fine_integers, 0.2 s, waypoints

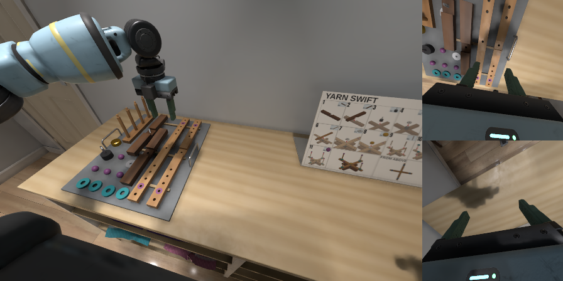R 353 -479 223, -1 7 -100, 23 97 7, 110. L 552 269 230, 1 0 -100, -1 -100 0, 56. Base. Head 14 43. Camera 198 20 488, 71 17 -68, 24 -97 0
35318,-47920,22340,-3585,-30960,-1098,11000,55212,26876,22970,31383,-135,142,5572,0,0,0,2403,7484

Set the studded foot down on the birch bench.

36271,-45948,22039,-2771,-31070,-1264,11000,55208,26884,22979,31380,-137,143,5572,5,-15,0,2375,7462
